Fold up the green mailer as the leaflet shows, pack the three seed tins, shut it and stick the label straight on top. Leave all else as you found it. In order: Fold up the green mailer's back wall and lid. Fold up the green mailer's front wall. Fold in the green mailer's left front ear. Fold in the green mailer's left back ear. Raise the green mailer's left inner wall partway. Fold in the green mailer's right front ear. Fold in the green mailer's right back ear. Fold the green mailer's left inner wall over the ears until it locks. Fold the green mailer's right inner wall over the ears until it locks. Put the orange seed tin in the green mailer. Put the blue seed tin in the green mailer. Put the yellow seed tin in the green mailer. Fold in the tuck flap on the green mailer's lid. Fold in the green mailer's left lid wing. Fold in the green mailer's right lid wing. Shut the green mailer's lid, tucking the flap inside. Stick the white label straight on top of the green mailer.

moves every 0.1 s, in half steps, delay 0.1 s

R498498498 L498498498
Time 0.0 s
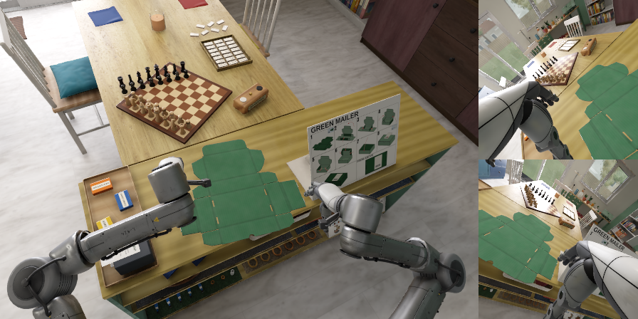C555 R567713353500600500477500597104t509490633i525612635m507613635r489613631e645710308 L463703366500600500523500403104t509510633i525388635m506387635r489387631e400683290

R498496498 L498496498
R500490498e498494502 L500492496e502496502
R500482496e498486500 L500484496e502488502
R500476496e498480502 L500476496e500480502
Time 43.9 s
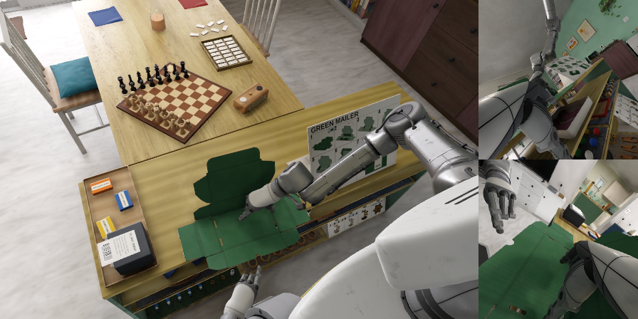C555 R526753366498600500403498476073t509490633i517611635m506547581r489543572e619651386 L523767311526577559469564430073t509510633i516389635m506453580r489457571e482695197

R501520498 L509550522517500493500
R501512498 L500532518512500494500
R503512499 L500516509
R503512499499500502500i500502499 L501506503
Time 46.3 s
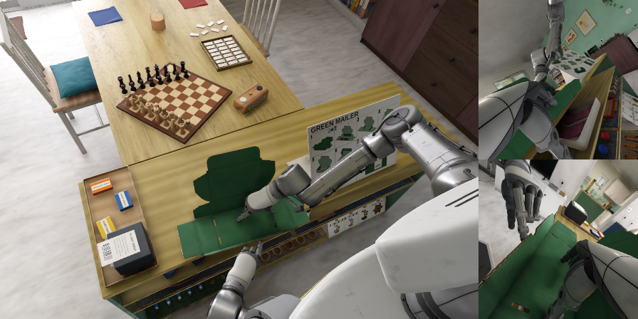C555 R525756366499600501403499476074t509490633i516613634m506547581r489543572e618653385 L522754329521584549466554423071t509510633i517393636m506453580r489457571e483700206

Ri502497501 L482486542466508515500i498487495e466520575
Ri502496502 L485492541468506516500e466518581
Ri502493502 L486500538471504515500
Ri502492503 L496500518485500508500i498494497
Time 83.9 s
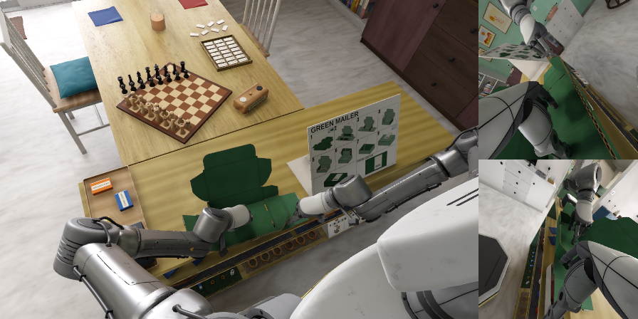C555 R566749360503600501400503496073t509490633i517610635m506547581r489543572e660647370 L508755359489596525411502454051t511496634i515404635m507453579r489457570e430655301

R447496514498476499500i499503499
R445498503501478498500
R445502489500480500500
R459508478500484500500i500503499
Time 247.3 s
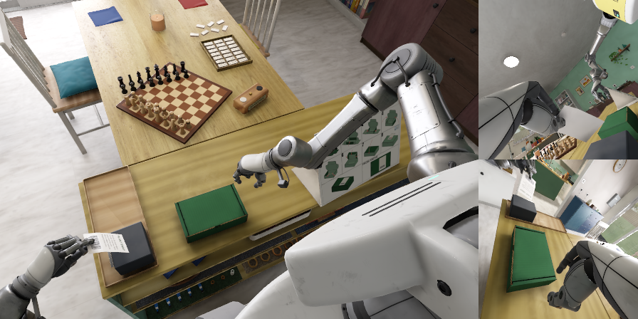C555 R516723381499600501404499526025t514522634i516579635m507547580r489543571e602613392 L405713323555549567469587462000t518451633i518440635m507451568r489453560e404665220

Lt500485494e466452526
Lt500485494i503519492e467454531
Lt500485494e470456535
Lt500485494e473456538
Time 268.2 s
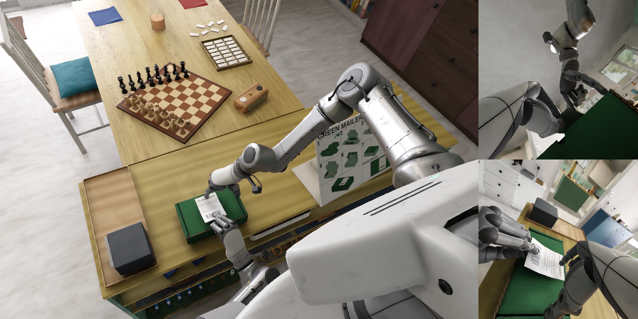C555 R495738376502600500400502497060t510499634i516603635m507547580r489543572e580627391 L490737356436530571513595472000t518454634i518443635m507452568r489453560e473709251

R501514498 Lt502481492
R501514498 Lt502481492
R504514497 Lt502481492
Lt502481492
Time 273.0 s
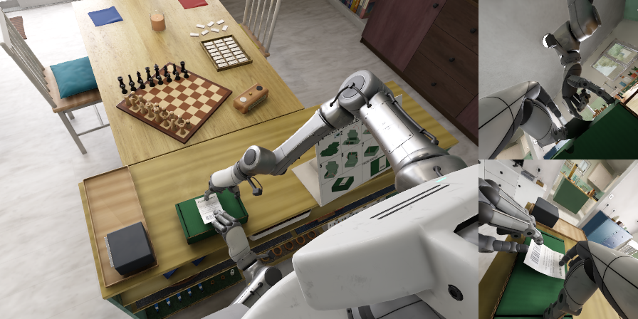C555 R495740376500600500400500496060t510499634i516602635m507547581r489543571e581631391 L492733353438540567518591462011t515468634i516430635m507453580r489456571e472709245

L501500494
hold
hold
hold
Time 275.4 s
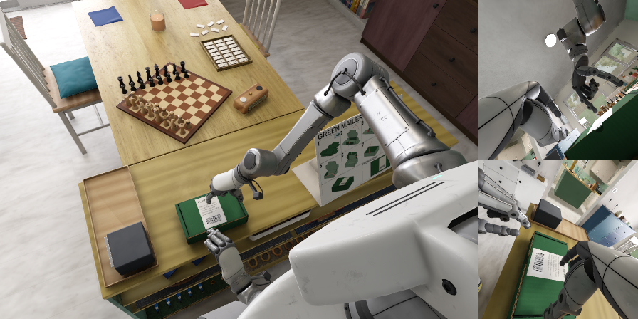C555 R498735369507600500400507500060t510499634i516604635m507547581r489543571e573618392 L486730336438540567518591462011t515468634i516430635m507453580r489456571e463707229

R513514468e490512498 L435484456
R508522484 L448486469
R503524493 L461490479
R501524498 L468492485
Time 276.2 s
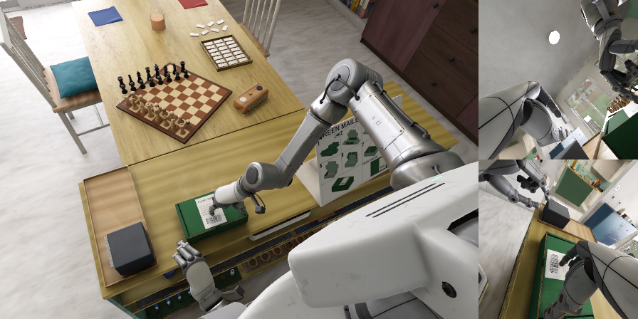C555 R500740361508600500400508500060t510499634i515602635m507547581r489543571e572623391 L467725325438540567518591462011t515468634i516430635m507453580r489456571e447699217

R504480495
R509476476
R518486458
R517504464
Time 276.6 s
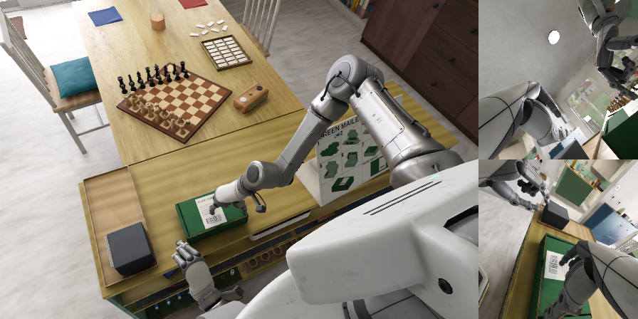C555 R501737360509600500400509501060t510499634i516603635m507547581r489543571e572620391 L466726325438540567518591462011t515468634i516430635m507453580r489456571e447699217

R509516482
R503522495
R501522498
R501512498
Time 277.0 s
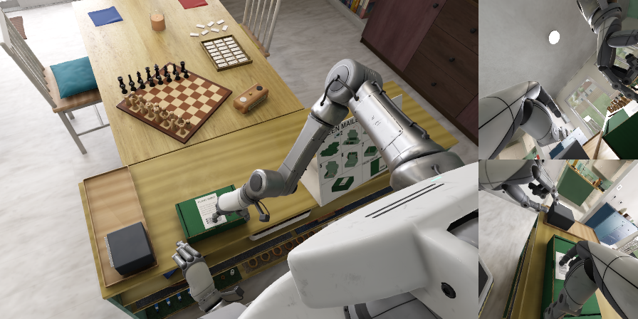C555 R503740355509600500400509501060t510499634i516603635m507547581r489543571e571623391 L467726325438540567518591462011t515468634i516430635m507453580r489456571e447699217

hold
hold
R502510501
Lt500502500i500498500
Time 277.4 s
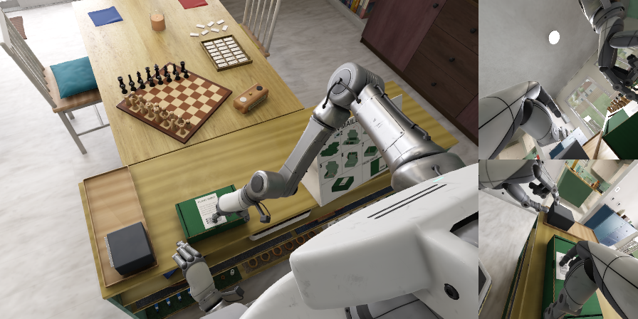C555 R503740355507600500400507500060t510499634i516602635m507547581r489543571e573625391 L467726325438540567518591462011t515468634i516430635m507453580r489456571e447699217

R503506499e477490498 Lt499506500i500495500
R504500497i501502501 Lt499509500i500491500
R502496496 Lt498510500i500489500
R502490496i501501500 Lt498511500i500489500
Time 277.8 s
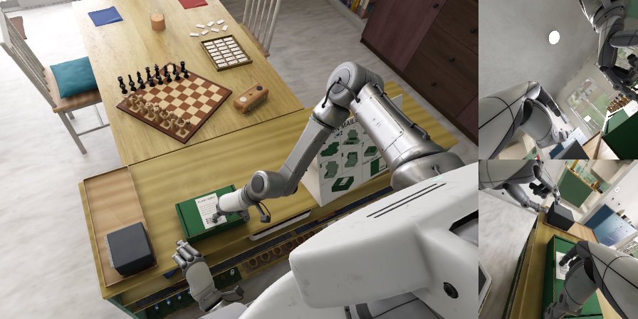C555 R503740355508600500400508500060t510499634i516603635m507547581r489543571e572624391 L467726325438540567518591462018t515473634i516426635m507453580r489456571e447699217

R504478495 L501498498i500492500
R508462497
R523448498
R536436499i499499500
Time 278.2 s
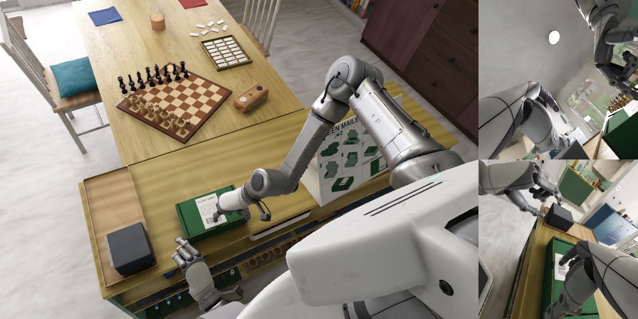C555 R504736355509600500400509501060t510499634i517604636m507547581r489543571e572619391 L467726325438540567518591462034t513484634i516414635m507453580r489456571e447699217

R545430499e536430508
R547428500
R547432500e555442502
R540440499e564460500
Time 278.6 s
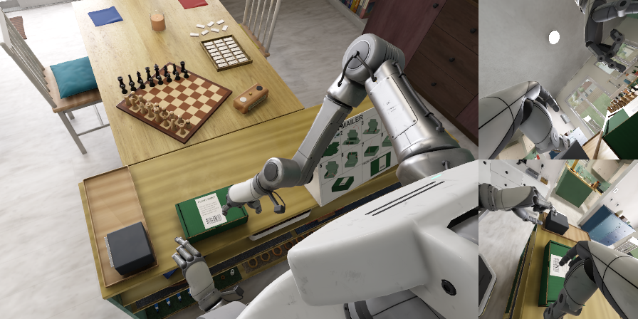C555 R511724355509600500400509501060t510499634i516603635m507547581r489543571e579606393 L467726325438540567518591462035t513484634i516414635m507453580r489456571e447699217

R527458499e549474499
R514478498e527488499
R505492498
hold
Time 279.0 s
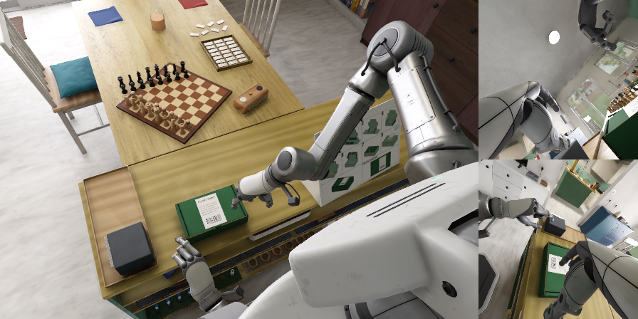C555 R518713355509600500400509501060t510499634i516603636m507547581r489543571e589600393 L467726325438540567518591462035t513484634i516414635m507453580r489456571e447699217

hold
R501500498
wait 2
L502498496
hold
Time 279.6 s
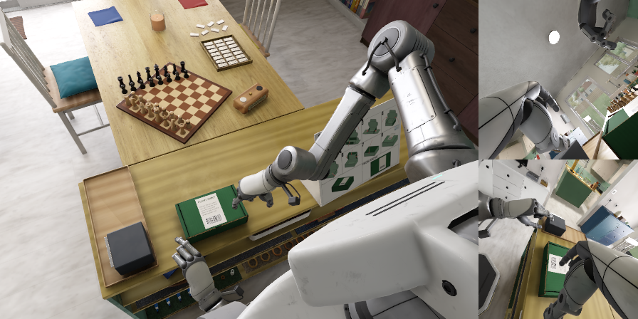C555 R518713355509600500400509501060t510499634i516603636m507547581r489543571e590600393 L467726325438540567518591462035t513484634i516414635m507453580r489456571e447699217

hold
hold
hold
hold
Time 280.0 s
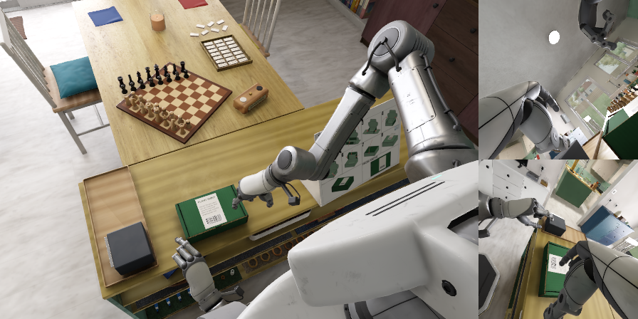C555 R518713355509600500400509501060t510499634i516603636m507547581r489543571e590600393 L467726325438540567518591462035t513484634i516414635m507453580r489456571e447699217

hold
hold
hold
hold
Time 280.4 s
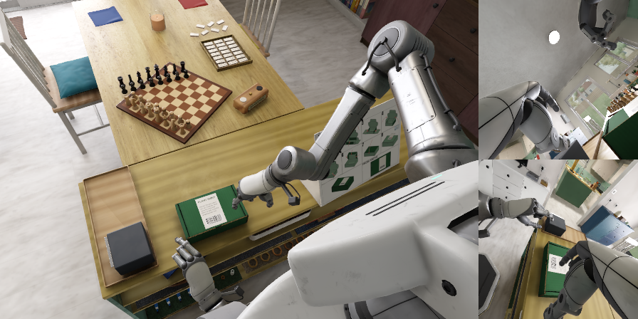C555 R518713355509600500400509501060t510499634i516603636m507547581r489543571e590600393 L467726325438540567518591462035t513484634i516414635m507453580r489456571e447699217

done
